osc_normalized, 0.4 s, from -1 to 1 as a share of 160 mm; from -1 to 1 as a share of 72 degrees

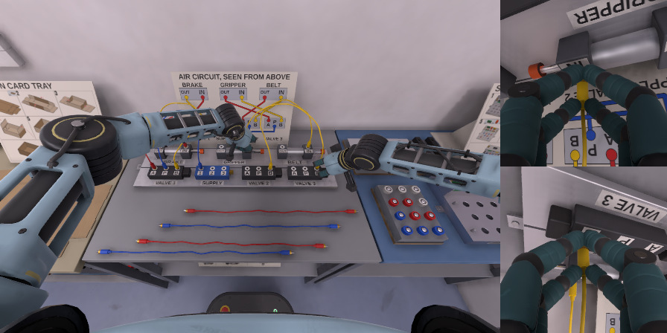R 533 -250 75, 45 16 -88, -34 94 -1, 0, tips 19 -5 132, 19 6 133, -19 9 131, -19 -9 131. L 634 22 85, 44 -16 -88, 35 94 0, 0, tips 19 6 131, 19 -6 132, -19 -10 132, -19 8 132. Base. Head 0 53. Camera 125 -1 624, 60 0 -80, 0 -100 0

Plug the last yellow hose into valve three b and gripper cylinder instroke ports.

[-0.002, 0.000, -0.038, 0.000, 0.000, 0.000, 1.00, 0.000, 0.000, 0.000, 0.000, 0.000, 0.000, 0.000, 0.000, 0.000, 0.000, 0.000, 0.000, 0.000, -0.003, -0.034, 0.000, 0.000, 0.000, 1.00, 0.000, 0.000, 0.000, 0.000, 0.000, 0.000, 0.000, 0.000, 0.000, 0.000, 0.000, 0.000, 0.000, 0.000, 0.000, 0.000, 0.000]
